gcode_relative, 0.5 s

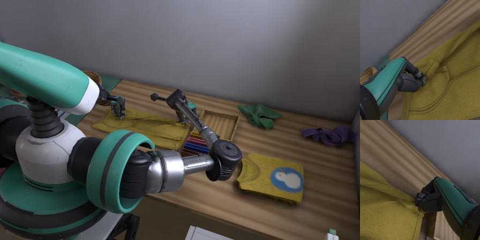R 585 -138 864, 0 0 -100, 100 1 0, 0, tips 14 39 125, 22 51 126, 1 50 126, -13 47 122, -27 49 109. L 516 144 867, 0 -1 -100, -100 1 0, 0, tips 15 -41 124, 22 -49 125, 6 -50 126, -12 -47 122, -27 -49 109. Base. Camera -298 -504 1680, 70 30 -65, 37 -93 -3

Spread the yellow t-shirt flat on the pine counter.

T1 G91 G1 X21.7 Y-0.3 Z13.0
